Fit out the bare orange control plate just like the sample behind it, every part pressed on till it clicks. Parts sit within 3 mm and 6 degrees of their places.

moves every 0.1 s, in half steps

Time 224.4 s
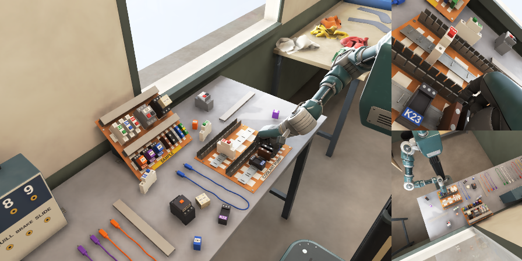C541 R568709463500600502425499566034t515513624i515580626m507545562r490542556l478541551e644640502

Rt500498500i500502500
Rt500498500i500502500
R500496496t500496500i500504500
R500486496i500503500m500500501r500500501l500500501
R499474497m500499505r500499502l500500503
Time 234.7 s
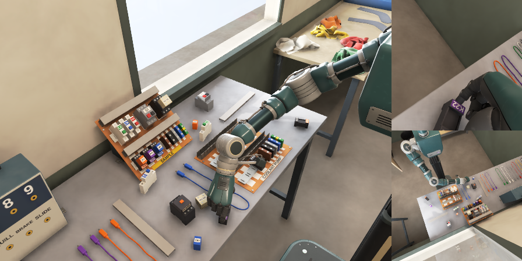C541 R523713398500600500470500405035t515512624i515581625m507543573r490540565l479539559e591638466

R505486504500496500500t501518498i502484498m500500497l501500497e505502504
R511472514500490500500t501519498i502482498m500500497r500500497l501500497e507498514
R523454535500474500500m500500497r500500497e509486537
R537442557500458500500m500500497r500500497l500500498e508474557
R548452576500446500500m500500497r500500497l500500498e513474557
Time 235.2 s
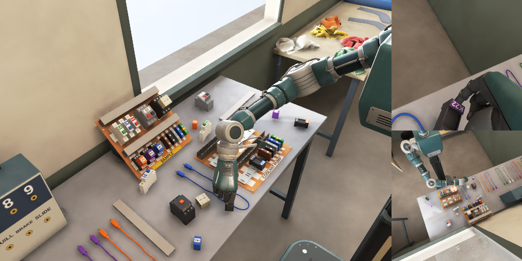C541 R528703407499600500492500400033t515513624i516581626m507543569r490540560l479539555e593636473

R556474587501440498500e514478549
R558490587501436498500m500500497r500501497l500501498e514482540
R558498587501434498500e512482535
R558500587501434498500i501482497m500500497l500501498e510480531
R558502587499436497500e510480529
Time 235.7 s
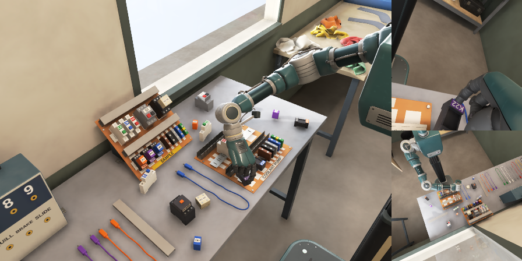C541 R543701430499600500547500412033t515513624i516580625m507543565r490541557l479540552e597631485

R554504583499440497500m500501498r499501499l500501499e509482527
R547510573501446498500e508486521
R537526553501460498500e505496509
R524536534501474498500t502519497m500501499r500502499l500501499
R513532515501486498500
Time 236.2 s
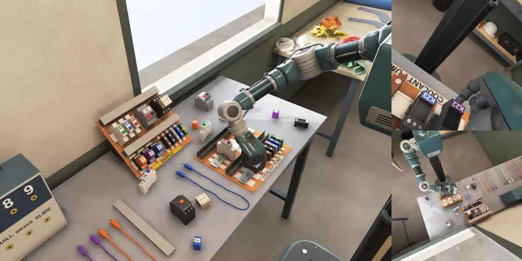C541 R552706445500600499575499434034t515513624i515580625m507545563r490543556l478542551e599629489

R503520504
hold
hold
R502500496
hold
hold
